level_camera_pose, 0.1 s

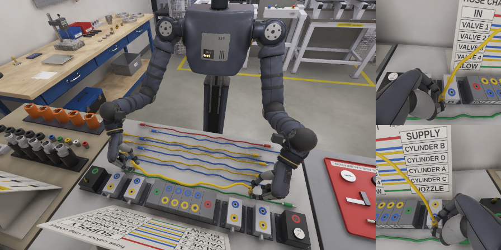R -228 573 380, 61 77 -19, -48 17 -86, 2, tips 15 35 124, 16 58 125, 7 45 63, -10 42 56, -22 42 51. L 187 572 271, -63 77 13, -1 -17 99, 1, tips 15 -36 124, 16 -59 125, 7 -45 63, -10 -43 56, -22 -42 51. Base. Camera 674, -3 70 72, 100 4 0
R443643345561577481452517414002t500500500i500500500m500500500r500500500l500500500 L547643318437577513499483599001t500500500i500500500m500500500r500500500l500500500 B500500500

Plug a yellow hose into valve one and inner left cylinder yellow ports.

R455643339560577478450515415000t502511496i502489496r500499501l501500501 L544643316437577510497485599000t502489496i502510496
